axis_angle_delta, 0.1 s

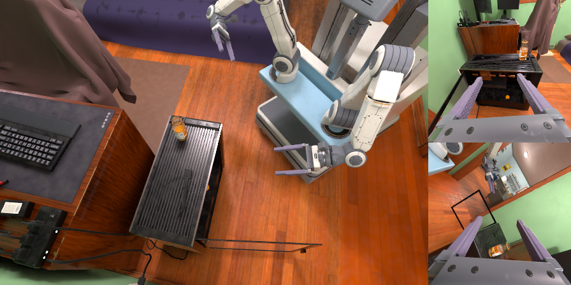R 542 -287 775, 35 94 -7, 55 -14 82, 80. L 649 208 710, 77 -56 -30, -58 -81 3, 80. Camera 985 406 1568, -19 -41 -89, -84 53 -6

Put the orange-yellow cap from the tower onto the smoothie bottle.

right position: 0.0 0.0 0.0; rotation: -0.36 -0.93 0.09 16.2
left position: 3.1 -2.2 -5.5; rotation: 0.67 0.67 -0.31 4.9
